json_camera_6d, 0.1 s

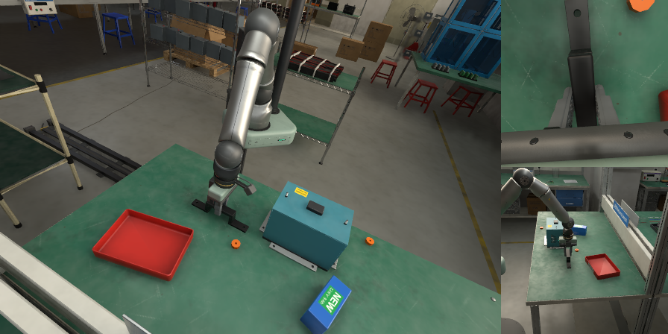R -98 135 797, -18 76 62, -43 51 -74, 25. Base. Camera 662, 17 -76 -63
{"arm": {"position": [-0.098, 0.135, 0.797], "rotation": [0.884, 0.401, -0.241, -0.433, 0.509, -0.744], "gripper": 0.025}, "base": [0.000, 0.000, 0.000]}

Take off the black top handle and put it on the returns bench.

{"arm": {"position": [-0.098, 0.136, 0.797], "rotation": [0.883, 0.402, -0.241, -0.434, 0.509, -0.743], "gripper": 0.048}, "base": [0.000, 0.000, 0.000]}
